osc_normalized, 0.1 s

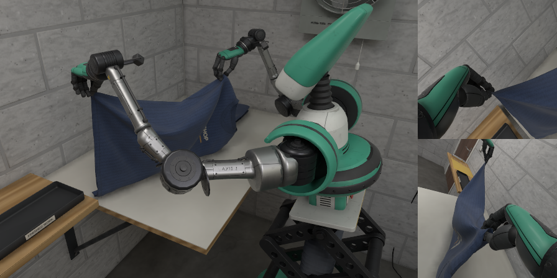R 495 -204 1158, 18 24 -95, 54 79 30, 0, tips 14 45 122, 23 55 125, 3 57 125, -12 50 122, -28 52 110. L 677 299 1214, 39 -14 -91, -85 32 -42, 0, tips 13 -50 122, 23 -56 127, 3 -46 123, -13 -47 122, -28 -49 110. Base. Camera -101 948 1563, 44 -77 -47, -87 -50 1

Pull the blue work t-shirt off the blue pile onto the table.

[0.005, -0.036, 0.082, 0.022, -0.010, -0.029, 1.00, 0.000, 0.000, 0.000, 0.000, 0.000, 0.000, 0.000, 0.000, 0.000, 0.000, 0.000, 0.000, 0.000, 0.000, 0.000, -0.042, -0.007, 0.055, -0.001, -0.006, 0.006, 1.00, 0.000, 0.000, 0.000, 0.000, 0.000, 0.000, 0.000, 0.000, 0.000, 0.000, 0.000, 0.000, 0.000, 0.000, 0.000, 0.000, 0.000, 0.000]
